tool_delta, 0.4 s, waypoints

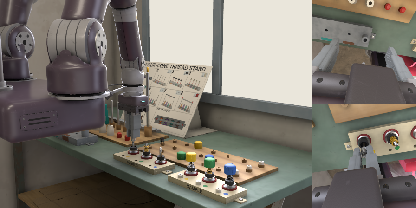R -74 304 1224, -1 100 0, 65 0 -76, 13. L -232 195 1446, 0 100 0, 64 0 -76, 94. Base. Camera 385, 0 17 99, 100 1 0

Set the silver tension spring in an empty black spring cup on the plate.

R501500521500500500495 L500500500500500500500 B500500500
